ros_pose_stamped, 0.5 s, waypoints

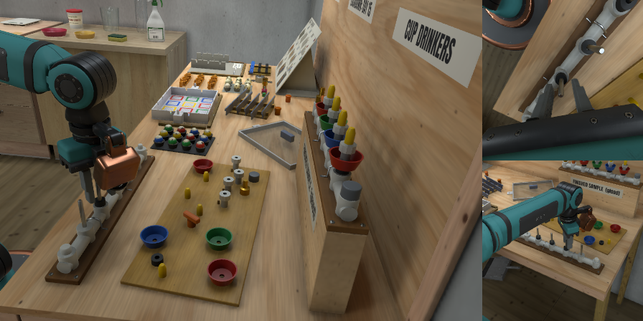R 442 -42 78, 0 0 -100, 65 76 0, 32. Camera 729 -625 496, -3 88 -48, 100 6 6
pose: {position: {x: 0.4416, y: -0.0425, z: 0.0778}, orientation: {x: 0.347, y: 0.938, z: 0.000, w: 0.000}}
gripper: {position: 0.0320}

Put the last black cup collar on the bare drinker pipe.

pose: {position: {x: 0.5771, y: -0.1443, z: 0.0679}, orientation: {x: 0.267, y: 0.964, z: 0.000, w: 0.002}}
gripper: {position: 0.0350}
